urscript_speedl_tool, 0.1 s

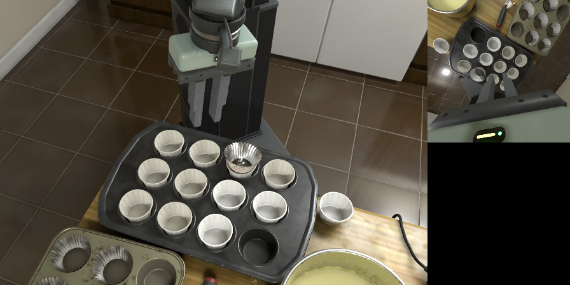R -13 468 427, -10 99 -3, -91 -10 -39, 22. Camera 729, 0 78 62, 100 0 0

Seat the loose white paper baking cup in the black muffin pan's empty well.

speedl(in_tool([0.131, -0.189, -0.023, -0.08, -0.01, 0.05]), a=5)
rq_move(204)
